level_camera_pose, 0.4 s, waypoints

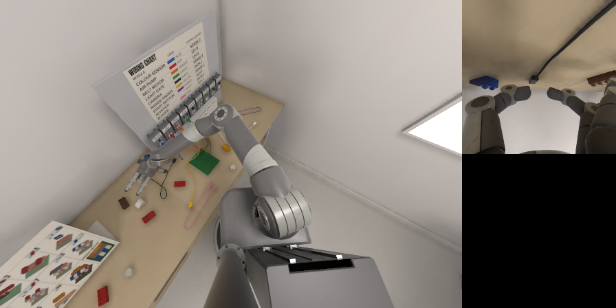R -545 881 342, -70 71 -2, -10 -13 -99, 28, tips 0 -26 157, 30 125 157, 0 25 160, -30 123 159. Base. Head -4 62. Camera 920, 0 88 47, 100 0 0
R364720336430571498490487401028t500500500i500500500m500500500r500500500 B500500500 E500500

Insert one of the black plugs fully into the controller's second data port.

R360728336430571496492487401028t500500501i500501500m500499500r500502498 E501500
